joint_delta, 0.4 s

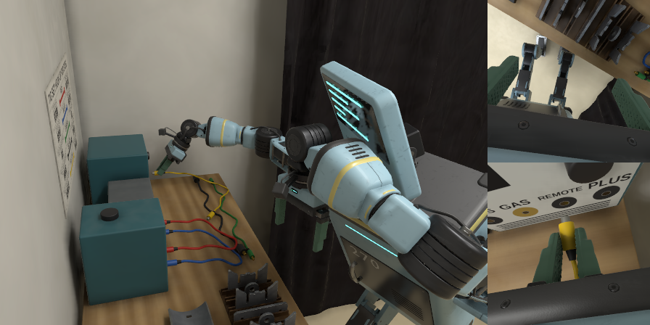R joints 109 104 -81 53 -64 59 -39, 318 -876 940, 58 -18 -79, -31 -95 -1, 17. L joints 150 1 -76 89 -60 103 -85, 359 -69 1132, 0 0 -100, 0 -100 0, 110. Torso joints 357. Base. Camera 898 439 1615, -55 -73 -41, -81 58 4

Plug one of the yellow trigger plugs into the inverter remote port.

R499479488473514493484483 B500500500
